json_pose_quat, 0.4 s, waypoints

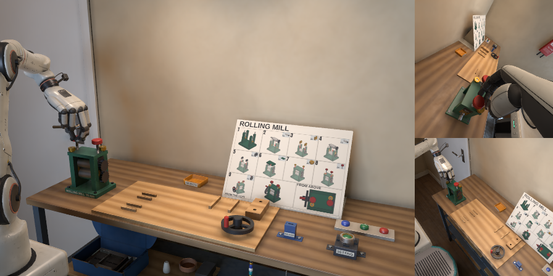R 559 199 213, 2 0 -100, -2 -100 0, 0, tips 4 68 168, 34 86 178, 9 83 176, -14 61 79, -31 60 72. Base. Camera -478 -842 609, 87 41 -28, 43 -90 0
{"arm": {"position": [0.559, 0.199, 0.213], "rotation": [0.001, -1.000, 0.008, -0.009], "gripper": 0.000, "thumb": [0.004, 0.068, 0.168], "index": [0.034, 0.086, 0.178], "middle": [0.009, 0.083, 0.176], "ring": [-0.014, 0.061, 0.079], "little": [-0.031, 0.060, 0.072]}, "base": [0.000, 0.000, 0.000]}

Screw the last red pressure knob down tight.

{"arm": {"position": [0.564, 0.206, 0.213], "rotation": [0.000, -0.987, 0.163, -0.004], "gripper": 0.001, "thumb": [0.018, 0.054, 0.174], "index": [0.033, 0.087, 0.177], "middle": [0.009, 0.086, 0.176], "ring": [-0.014, 0.060, 0.083], "little": [-0.030, 0.058, 0.076]}}
